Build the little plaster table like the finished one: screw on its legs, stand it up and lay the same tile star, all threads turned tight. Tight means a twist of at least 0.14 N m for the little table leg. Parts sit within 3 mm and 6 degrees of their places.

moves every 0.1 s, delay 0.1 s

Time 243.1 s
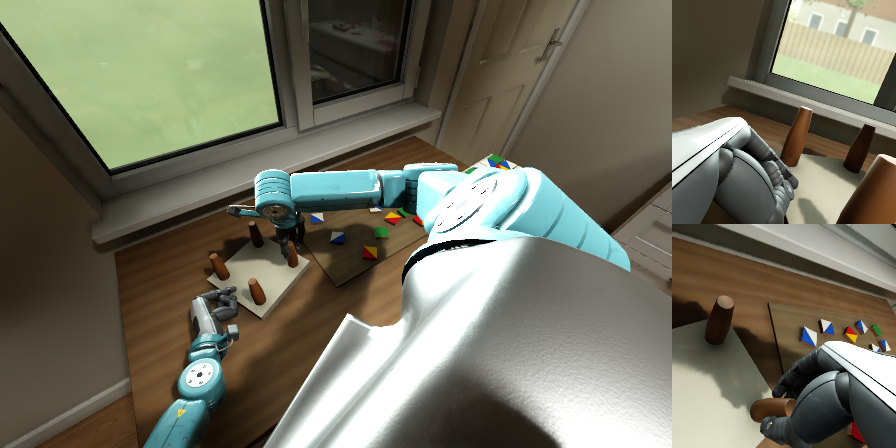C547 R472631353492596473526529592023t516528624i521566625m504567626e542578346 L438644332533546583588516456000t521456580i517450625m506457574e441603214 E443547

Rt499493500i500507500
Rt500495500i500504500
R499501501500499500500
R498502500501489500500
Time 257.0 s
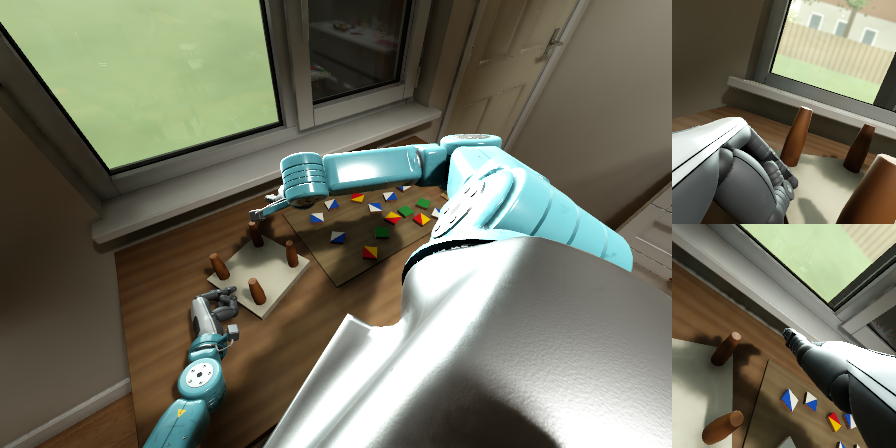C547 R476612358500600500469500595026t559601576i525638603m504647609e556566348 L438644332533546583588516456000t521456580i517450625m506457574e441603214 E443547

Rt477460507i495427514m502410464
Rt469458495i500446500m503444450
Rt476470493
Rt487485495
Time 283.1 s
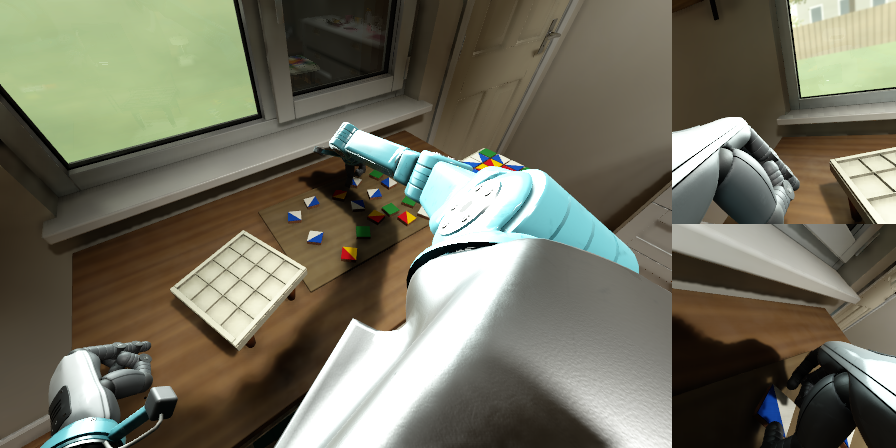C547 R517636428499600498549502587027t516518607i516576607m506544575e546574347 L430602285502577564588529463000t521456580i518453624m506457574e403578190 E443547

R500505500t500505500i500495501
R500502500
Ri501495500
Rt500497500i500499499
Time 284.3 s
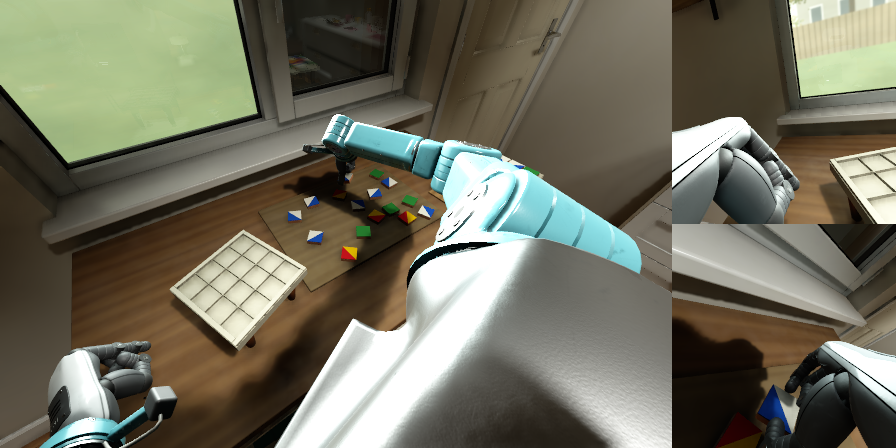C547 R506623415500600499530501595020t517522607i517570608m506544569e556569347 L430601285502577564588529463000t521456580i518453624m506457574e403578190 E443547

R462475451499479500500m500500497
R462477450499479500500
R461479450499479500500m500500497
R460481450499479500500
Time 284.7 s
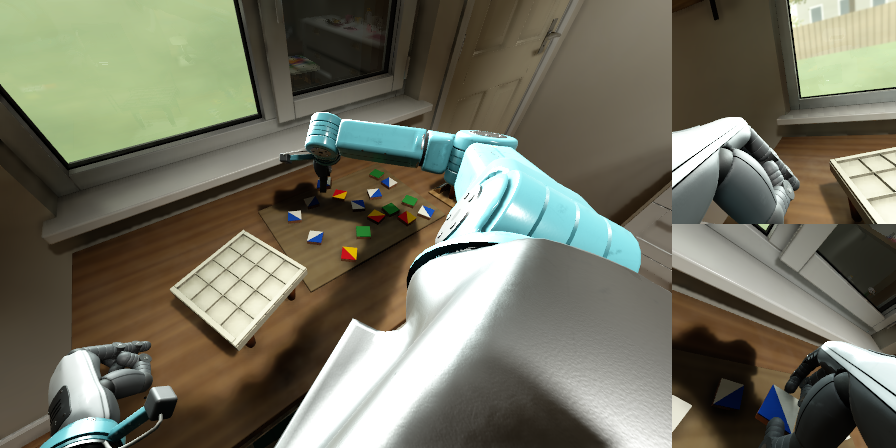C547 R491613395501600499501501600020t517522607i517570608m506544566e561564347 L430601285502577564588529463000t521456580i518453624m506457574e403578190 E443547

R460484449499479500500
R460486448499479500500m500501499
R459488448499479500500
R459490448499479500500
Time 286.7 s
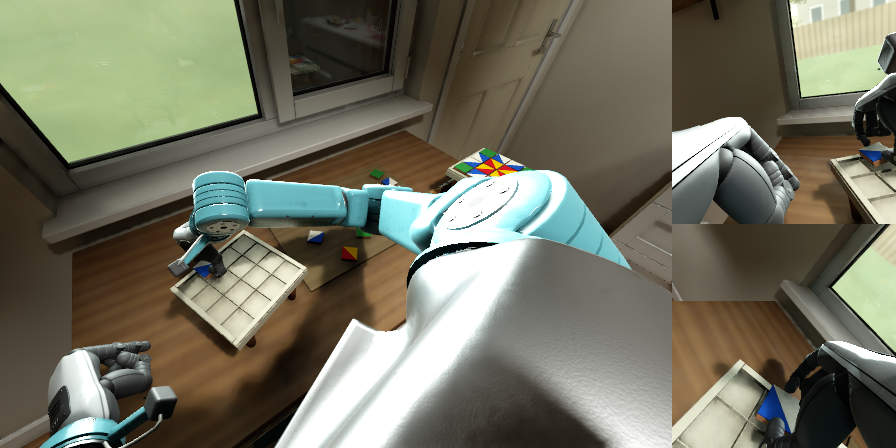C547 R437610326494599488418502557020t517522607i517570608m506545563e523585340 L430601285502577564588529463000t521456580i518453624m506457574e403577190 E443547

R502505502493501506500
R499506500
R499506500t500504499i501494498
Rt500501499i500498499
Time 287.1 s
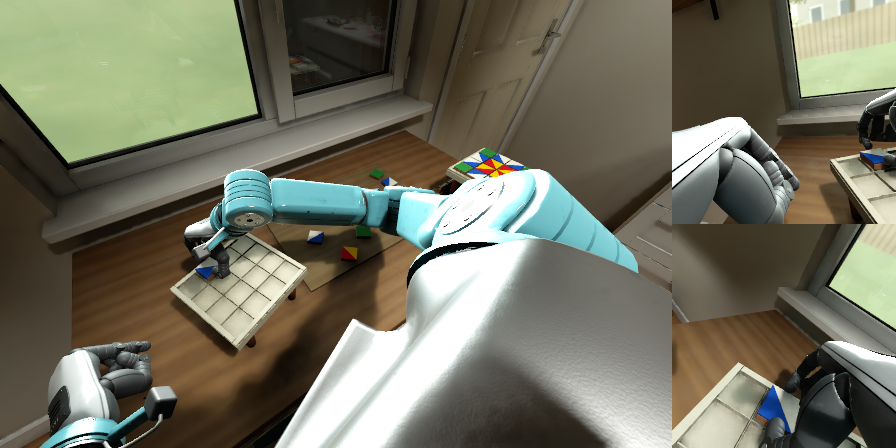C547 R437612326485596477418500558020t517522607i517570608m506545563e533587340 L430601285502577564588529463000t521456580i518453624m506457574e403577190 E443547

Rt500499500i500501500
R500500500t500498500i500502500
Rt500497500i500503500
Rt500499500m500499504
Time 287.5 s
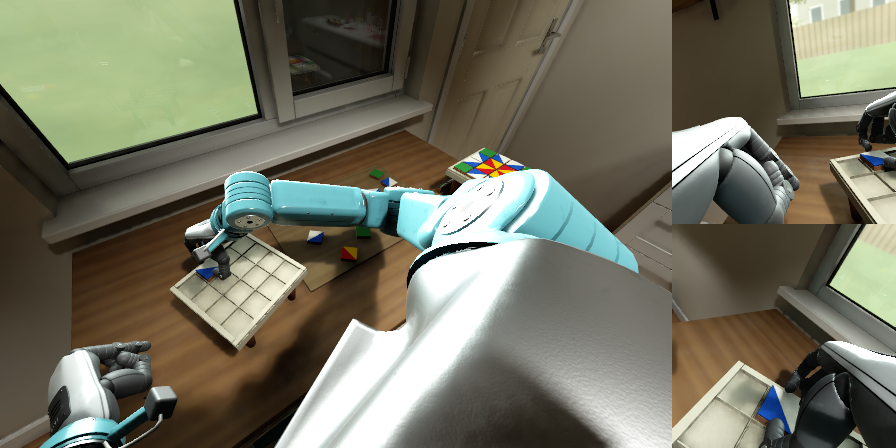C547 R437613326485596477418500558022t517521607i517571608m506545563e533587340 L430601285502577564588529463000t521456580i518453624m506457574e403577190 E443547

R500499500m500499507
R500492500m500499507
R502484502t499498500i499503500m500500506
R509483515501503499500m500500504
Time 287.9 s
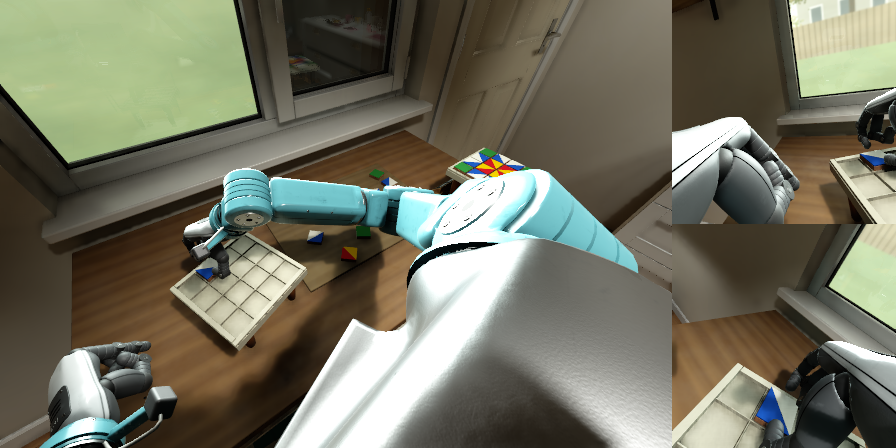C547 R437610327485596478418500558023t517520607i517573608m506543570e533587340 L430601285502577564588529463000t521456580i518453624m506457574e403577190 E443547

R517487530502506498500m500500503
R525492543503509497500
R530497550504510497500
R532502554504511496500
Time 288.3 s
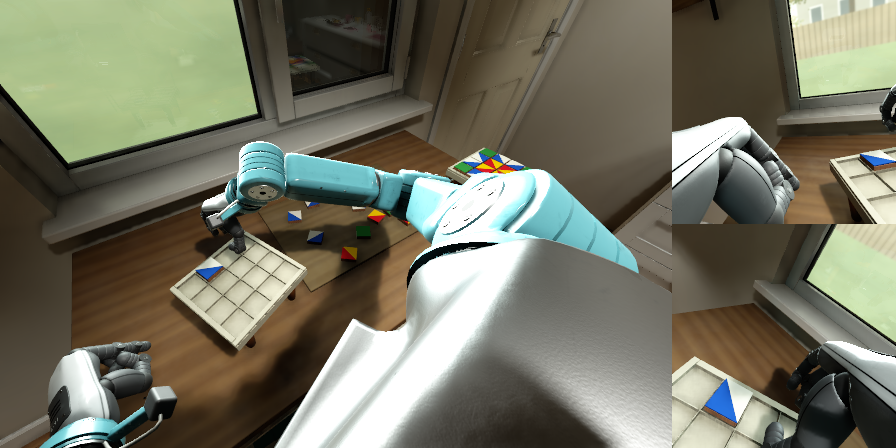C547 R445606340486597482424501565027t516518607i516576608m506543574e539581344 L430601285502577564588529463000t521456580i518453624m506457574e403577190 E443547

R532506555504511496500
R531511554504511496500e528478505
R531514553504511496500
R531517553503511495500
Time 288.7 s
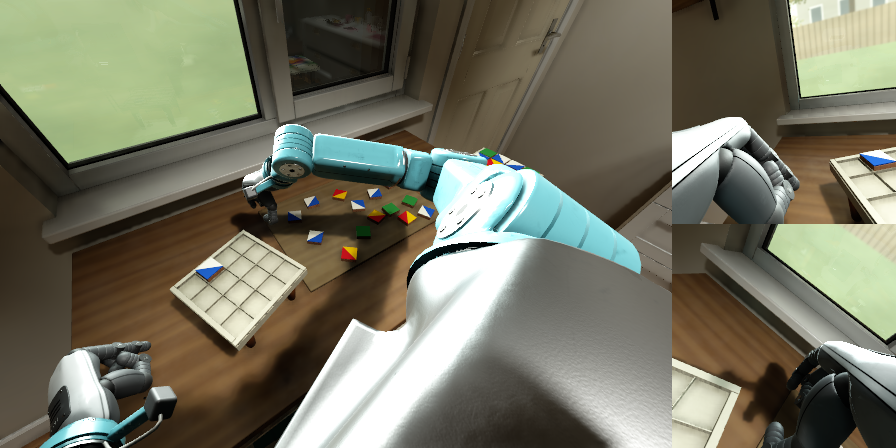C547 R459609363489599490435501576027t516518607i516576608m506543574e552572347 L430601285502577564588529463000t521456580i518453624m506457574e403577190 E443547

R530520552503511495500
R529524551503511495500
R528527550503511496500
R527530547503511496500
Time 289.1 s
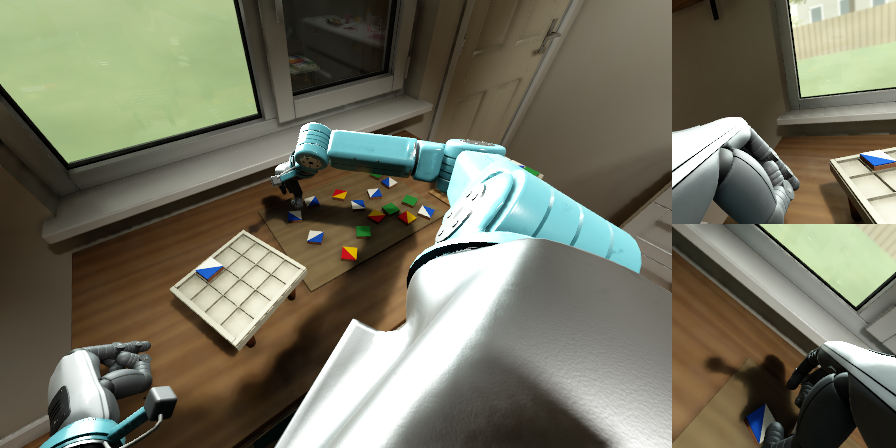C547 R472618385494600494449502586027t516518607i516576608m506543574e558568347 L430601285502577564588529463000t521456580i518453624m506457574e403577190 E443547

R525533542503510495500
R519531532503508496500
R512526521502505497500
R505516510501503499500
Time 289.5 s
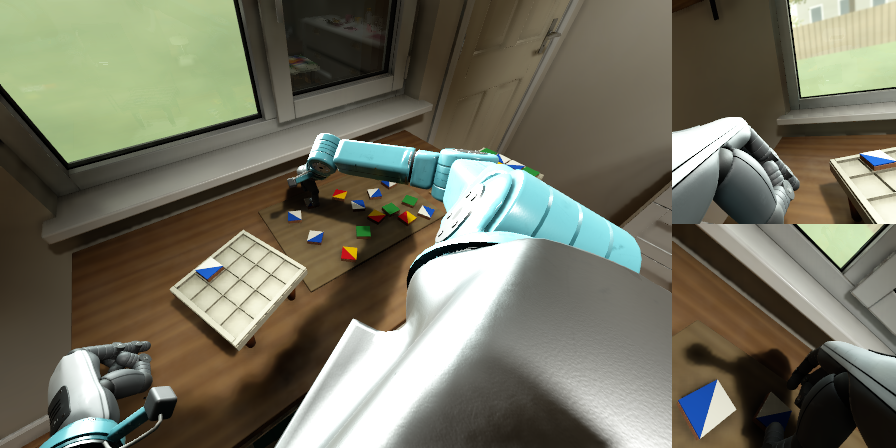C547 R481631401499600498460502592027t516518607i516576608m506543574e556571346 L430601285502577564588529463000t521456580i518453624m506457574e403577190 E443547

R501506503
hold
hold
R500507499
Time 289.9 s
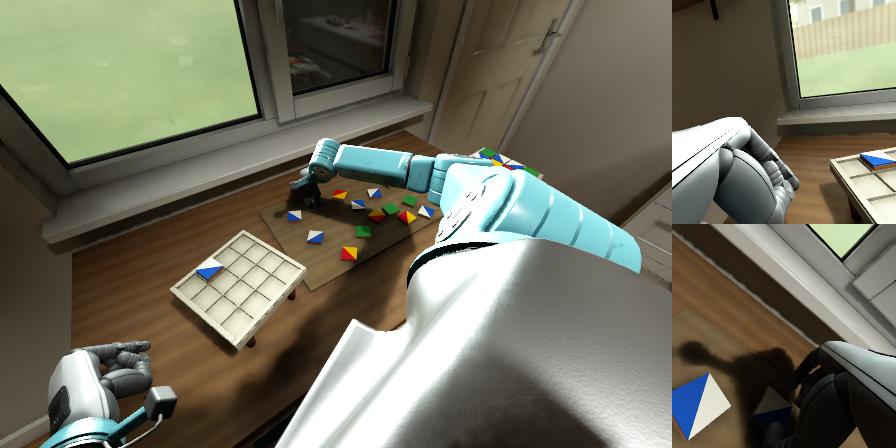C547 R482634403500600498462501592027t516518607i516576608m506543574e555573345 L430601285502577564588529463000t521456580i518453624m506457574e403577190 E443547

R500513499500500499500t501503500i501497500
R500511499t501505500i501495500
Ri501495500
Ri500495500
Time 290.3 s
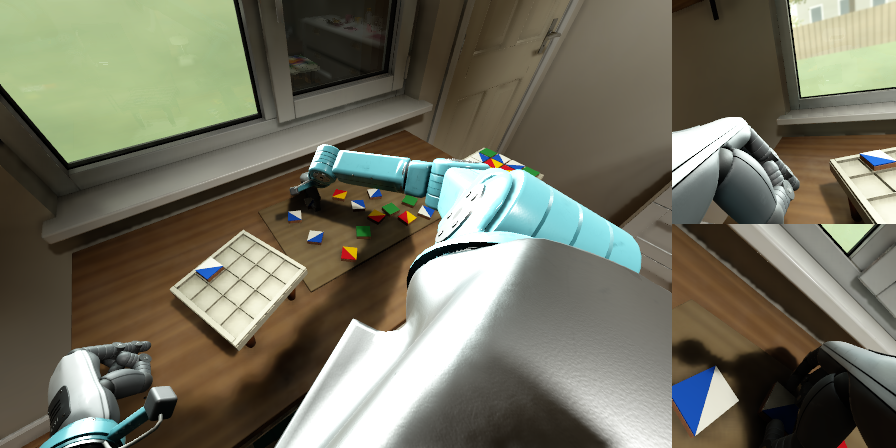C547 R482637402501600498462502592022t517521607i517572608m506543574e554575344 L430601285502577564588529463000t521456580i518453624m506457574e403577190 E443547

Rt500499500i500499500
Rt500499499i500498499
R499498499500499500500t500501498i501497498m500500497
R497487495500498500500t500502499
R494474489500497500500t500504499i500496499m500500497
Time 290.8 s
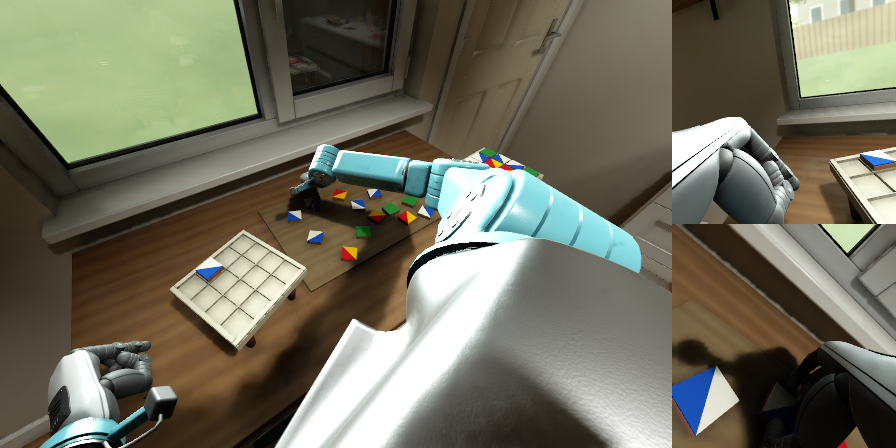C547 R482637402501600498461502592021t517521606i517570607m506543573e554575344 L430601285502577564588529463000t521456580i518453624m506457574e403577190 E443547

R487465477500493500500t500504499m500500497
R480462465500490500500t500505499i501494499m500500497
R476464458500489500500i501493498m500500497
R474467455500488500500t500505498m500500497e496493504
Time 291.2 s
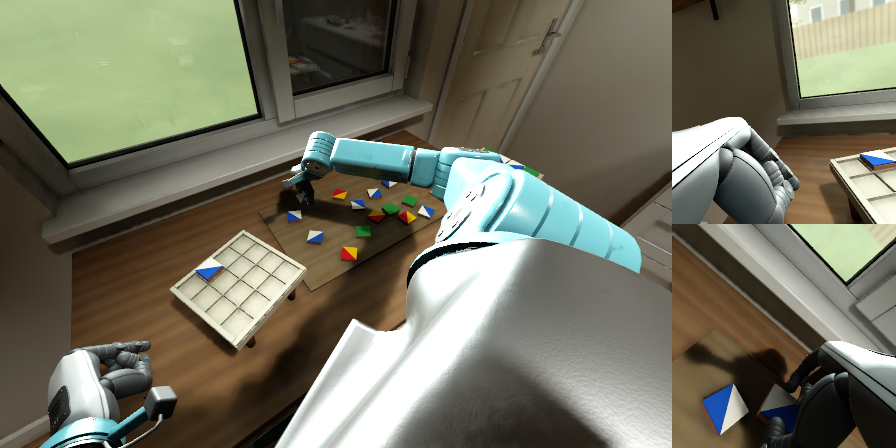C547 R477624393501600499453501588020t517522607i517570608m506543569e557570346 L430601285502577564588529463000t521456580i518453624m506457574e403577190 E443547

R472471452499488500500e490498504
R472475451499488500500t500506498m500500497
R471480450499488500500
R471482449500488500500
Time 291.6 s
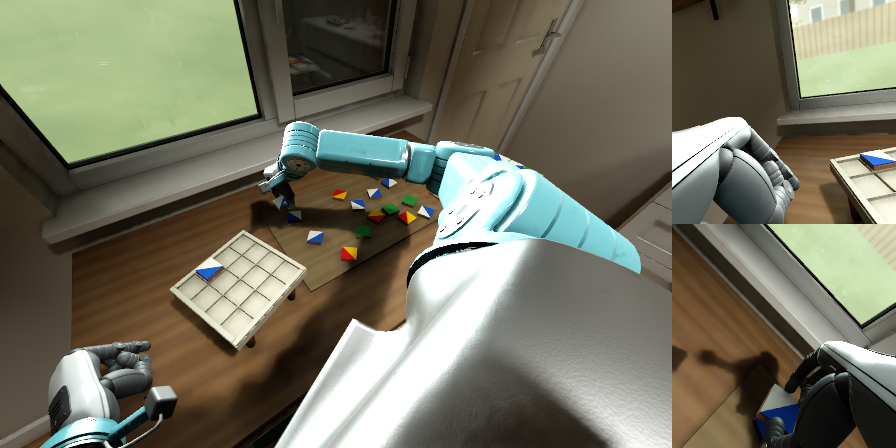C547 R465612374501600499439501579020t517522607i517570608m506543566e553570347 L430601285502577564588529463000t521456580i518453624m506457574e403578190 E443547

R470486448500488500500m500501498
R470490448499489500500
R470496448499489500500
R472502451500489500500
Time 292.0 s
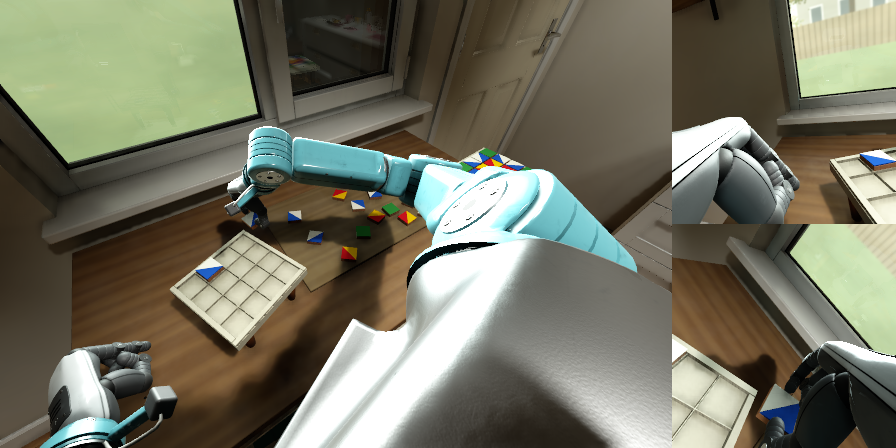C547 R453606352501600499426501568020t517522607i517570608m506544563e540576347 L430601285502577564588529463000t521456580i518453624m506457574e403578190 E443547

R478509462500491500500
R486512475499494500500
R493509488
hold
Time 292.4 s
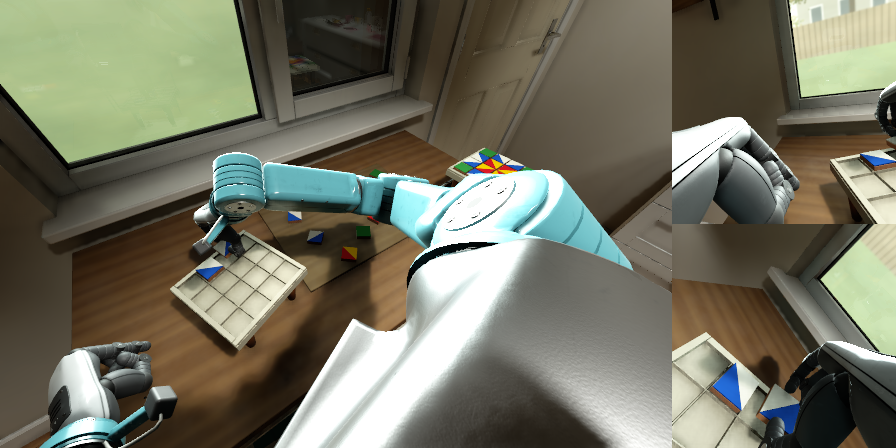C547 R443608336502600499418502558020t517522607i517570608m506544563e529583343 L430601285502577564588529463000t521456580i518453624m506457574e403578190 E443547

hold
hold
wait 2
R501501500
hold
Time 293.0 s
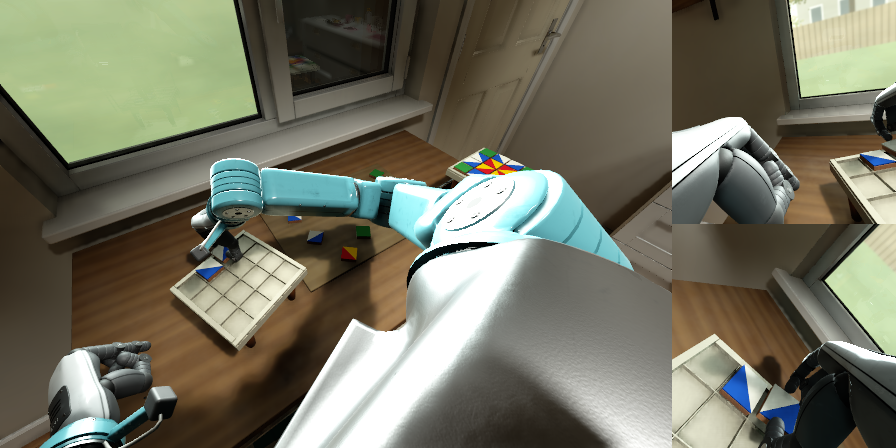C547 R443609335502600499418502557020t517522607i517570608m506544563e529583343 L430601285502577564588529463000t521456580i518453624m506457574e403577190 E443547

hold
hold
R500501501495500505500
R500503502491500509500
R501505502493500507500
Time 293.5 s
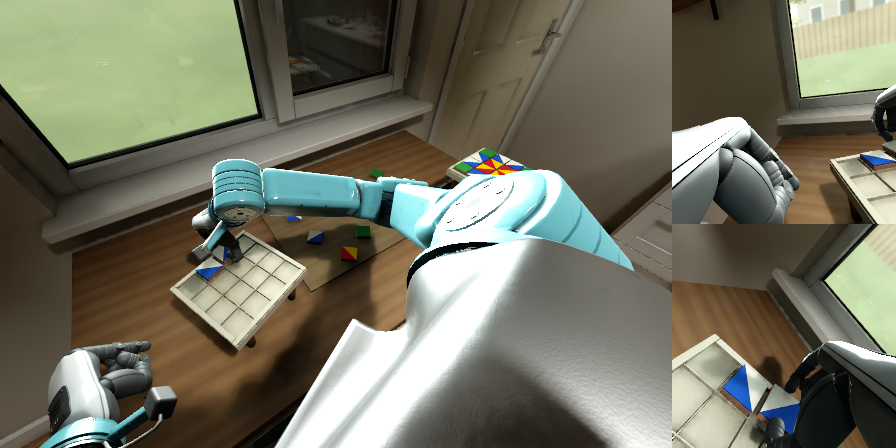C547 R443610335499600496418501557020t517522607i517570608m506544563e531584343 L430601285502577564588529463000t521456580i518453624m506457574e403577190 E443547

R501506501497500503500
R500506500
R500505500t500504498i501494498
Rt500501499i500498499
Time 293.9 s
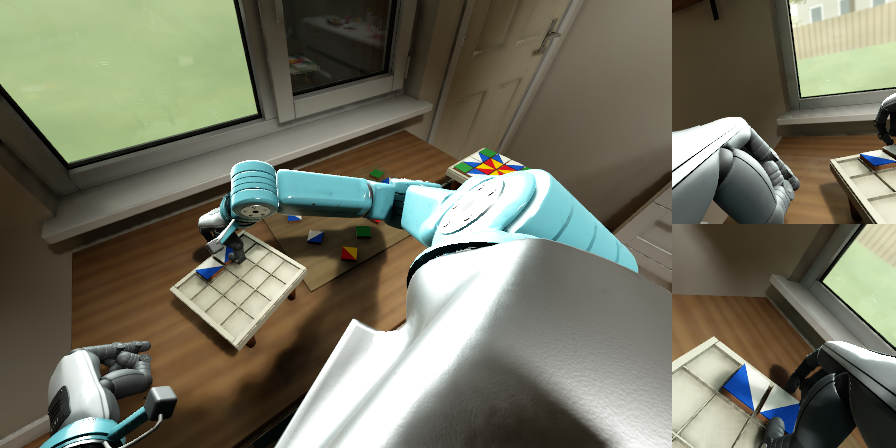C547 R443612335493599490418500557020t517522607i517570608m506544563e536584342 L430601285502577564588529463000t521456580i518453624m506457574e403577190 E443547

Rt500499500i500501500
Rt500498500
Rt500497500i500502500
Rt500499500i500503500m500499504
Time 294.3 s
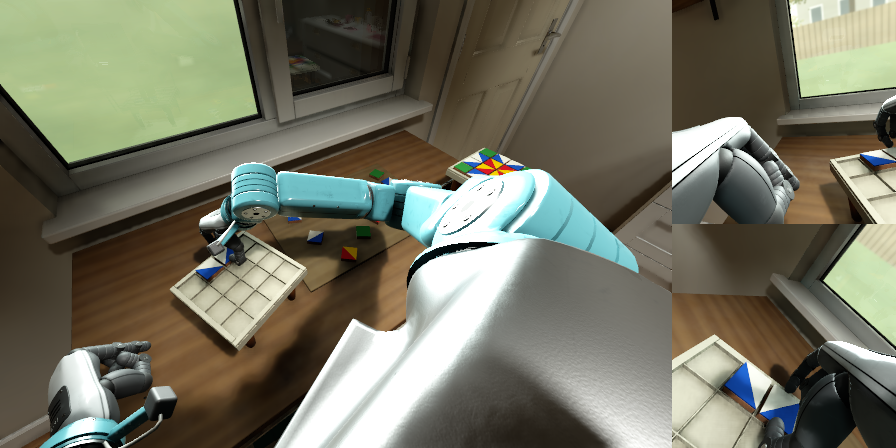C547 R443613335493599490418500557021t517521607i517571608m506544563e536584342 L430601285502577564588529463000t521456580i518453624m506457574e403577190 E443547

R500499500m500498507
R500492500m500498507
R502485502500502500500t499498500i499503500m500500506e498492505
R513486511500510500500m500501505
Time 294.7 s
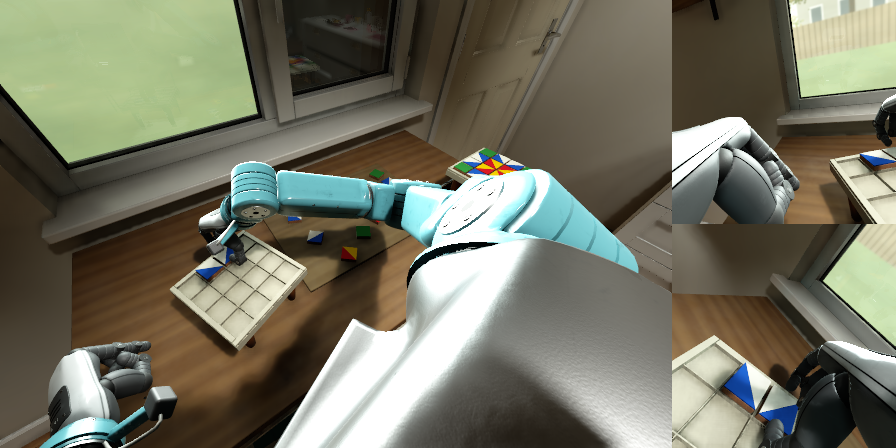C547 R443611335493599490418500557023t517520607i517573608m506542569e535584342 L430601285502577564588529463000t521456580i518453624m506457574e403577190 E443547

R526492523501520499500
R538497533501528499500
R545499539501533498500
R548502541501536498500
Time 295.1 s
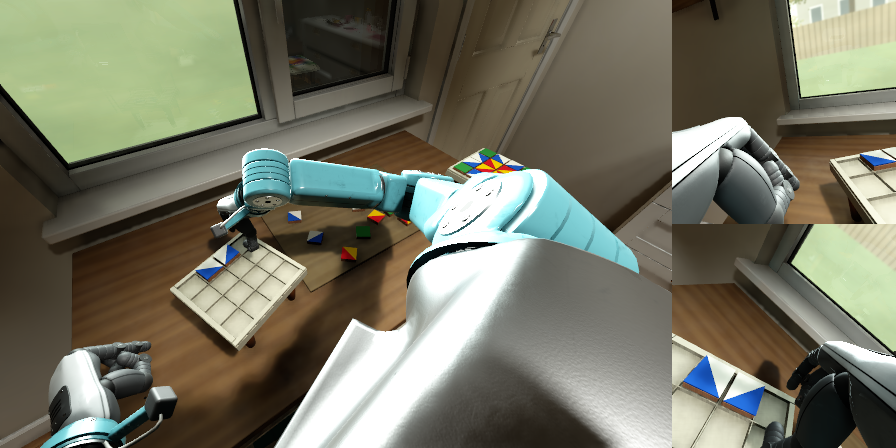C547 R452607344491599493435500576027t516518607i516576608m506543574e542581344 L430602285502577564588529463000t521456580i518453624m506457574e403578190 E443547

R548504542501536498500
R548507542500536497500e523487502
R548508542500536497500
R547510542500537497500
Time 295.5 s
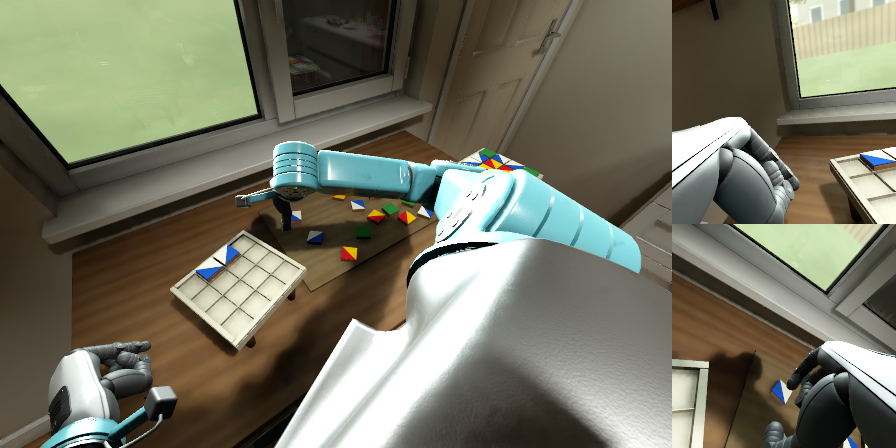C547 R473609361491600498481501598027t516518607i516576608m506543574e554575344 L430601285502577564588529463000t521456580i518453624m506457574e403578190 E443547

R547511542500537497500
R547513541500536497500
R547515541499536497500
R546517541499536498500e501501499
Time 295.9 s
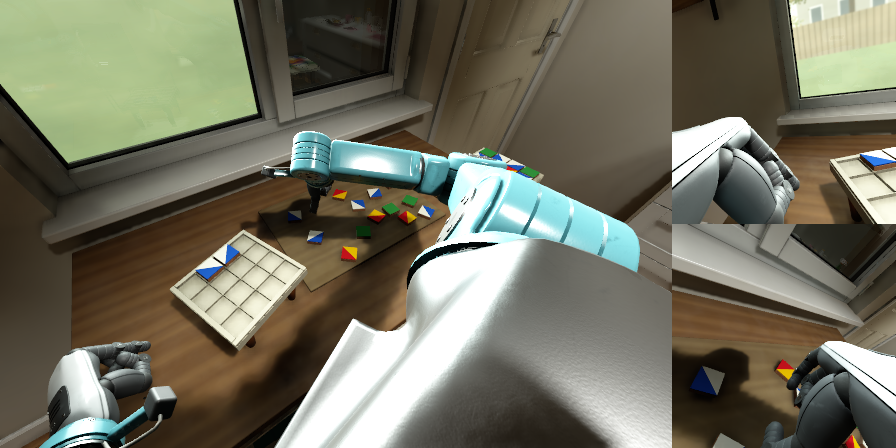C547 R493613378494600501533501594027t516518607i516576608m506543574e559573344 L430601285502576564588529463000t521456580i518453624m506457574e403577190 E443547

R546518541499536498500e497502500
R546519541499536498500
R545521540499536498500
R544524539499536498500
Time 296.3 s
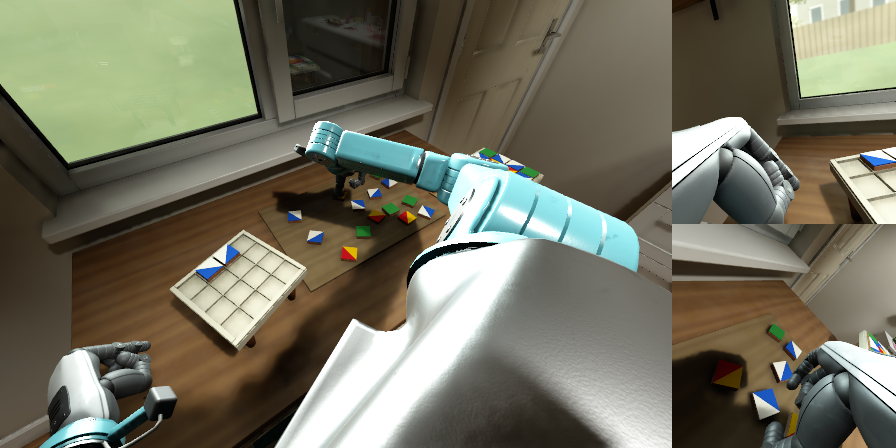C547 R512620395497600501576502565027t516518607i516576608m506543574e559574343 L430601285502577564588529463000t521456580i518453624m506457574e403577190 E443547

R541526537498534499500
R531526528499526499500
R520522518500518499500
R510514509500509499500
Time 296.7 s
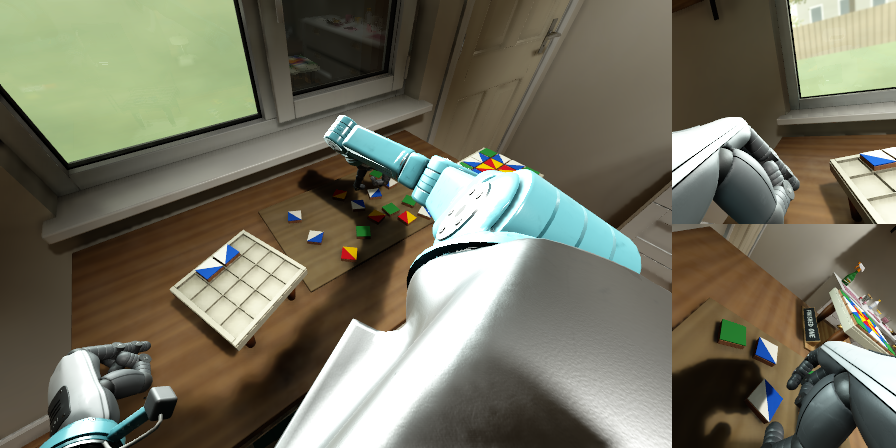C547 R529630410498600499597502523027t516518607i516576608m506543574e548577345 L430601285502577564588529463000t521456580i518453624m506457574e403577190 E443547

R503506503500503500500
hold
hold
hold
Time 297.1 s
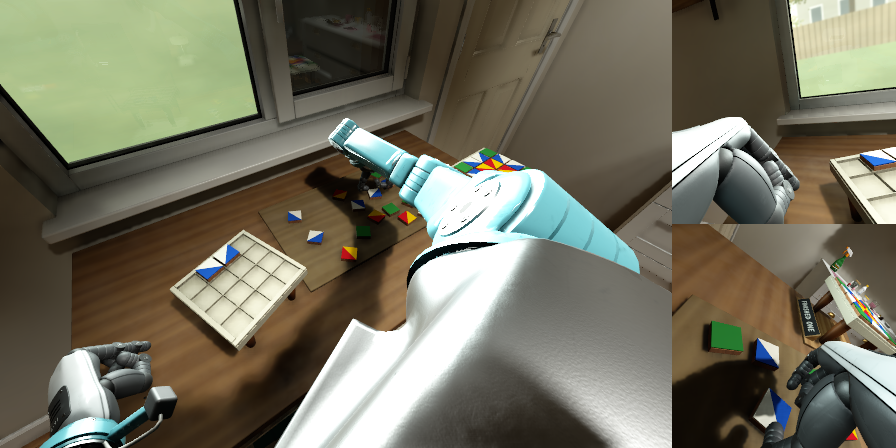C547 R532633412499600499599501515027t516518607i516576608m506543574e544577346 L430601285502577564588529463000t521456580i518453624m506457574e403577190 E443547

hold
hold
R499500500
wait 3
R501505499
R501509499
R501510500500500501500
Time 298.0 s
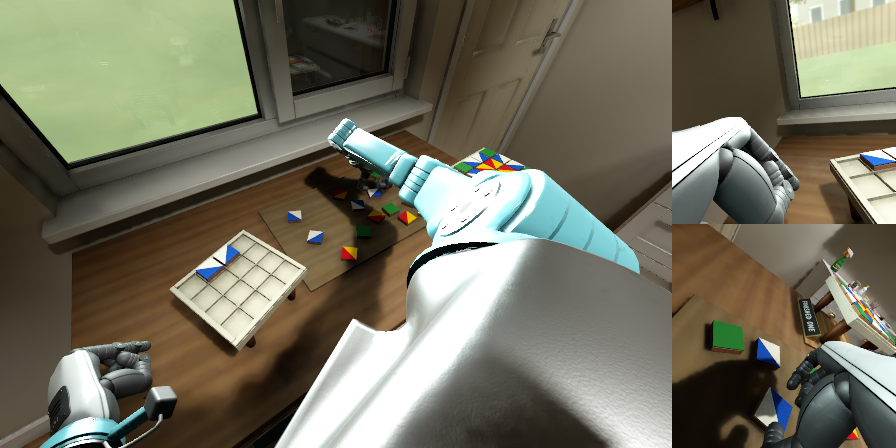C547 R532634412499600500599501515027t516518607i516576608m506543574e544577346 L430601285502577564588529463000t521456580i518453624m506457574e403577190 E443547

R500508500t500503500i500497500
R500505500t501505500i501495500
Ri501495500
Rt500500499i501495500
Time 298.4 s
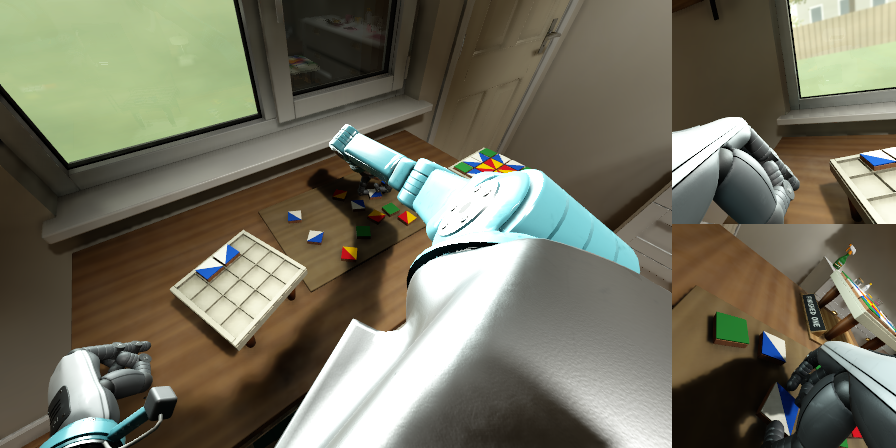C547 R532637412498600499599502515023t516520607i516573608m506543574e543578345 L430601285502577564588529463000t521456580i518453624m506457574e403577190 E443547

Rt500497500i500499500
Rt500500499i500498499m500500499
Rt500504499i500497498m500500497
Rt500505499i501495498
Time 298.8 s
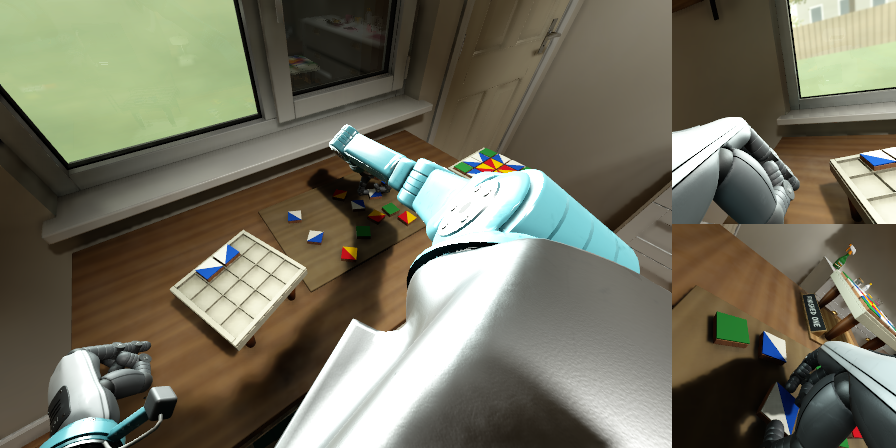C547 R532637412498600499599502515022t517520606i517570608m506543574e543578345 L430601285502577564588529463000t521456580i518453624m506457574e403577190 E443547

R499498499500499500500m500500497
R495487495500496500500t500505499i501493498m500500497
R489476488500491500500m500500497
R479469476500482500500m500500497e530493497
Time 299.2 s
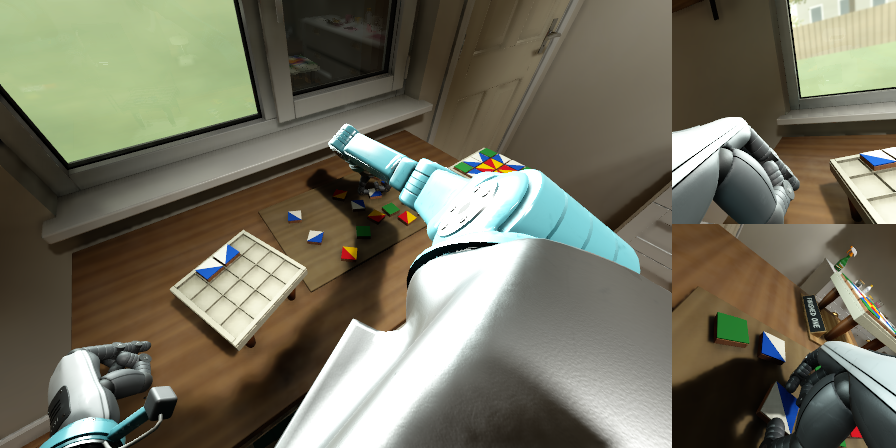C547 R531635411498600499598502518020t517522607i517570608m506543570e545578345 L430601285502577564588529463000t521456580i518453624m506457574e403577190 E443547

R469469465500474500500t500506498m500500497e532491496
R463471459500470500500
R461473457499469500500m500500497e519486501
R460475456499469500500e513475508
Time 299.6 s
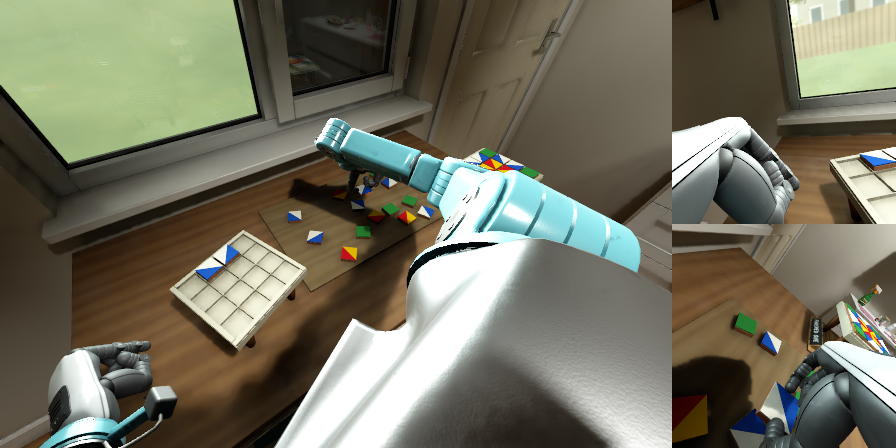C547 R519623399498600500587501549020t517522607i517570608m506544566e557575343 L430601285502577564588529463000t521456580i518453624m506457574e403578190 E443547

R460478455499469500500e507470511
R460481454499470500500m500501498e499482508
R459483454498470500500e491498504
R458484454498469500500e485508502
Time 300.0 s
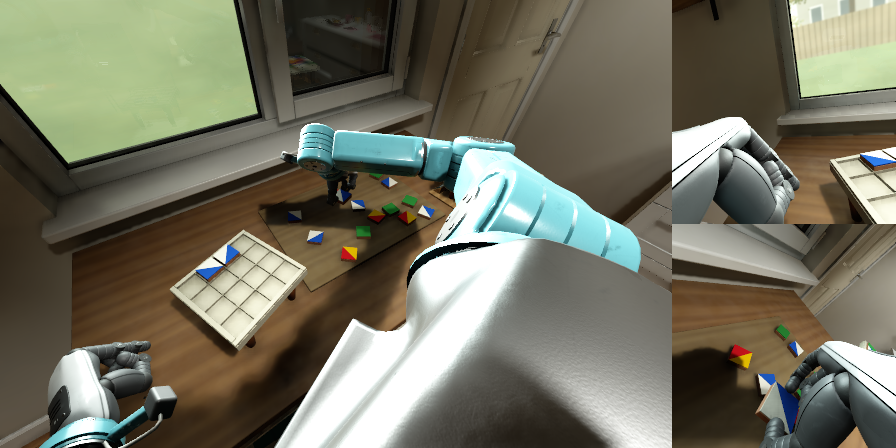C547 R503613380499600500558501582020t517522607i517570608m506544564e560566346 L430601285502577564588529463000t521456580i518453624m506457574e403577190 E443547

R457485455499469501500e481505504
R457487454499469501500e476507504
R457489454499469500500e471512502
R457491453499469500500e468510503
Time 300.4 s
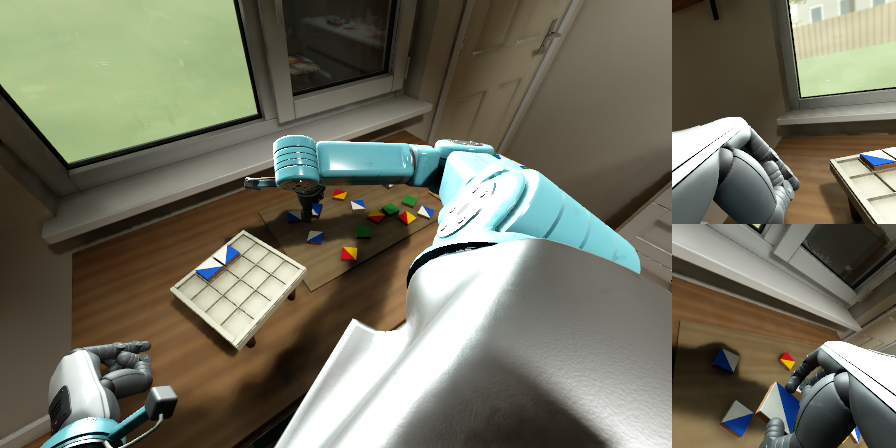C547 R485607361500600499517501599020t517522607i517570608m506545563e552569348 L430602285502577564588529463000t521456580i518453624m506457574e403578190 E443547

R457492453500469501500e465508502
R457494453500470501500e463510499
R457497453499470500500
R457499453499469500500
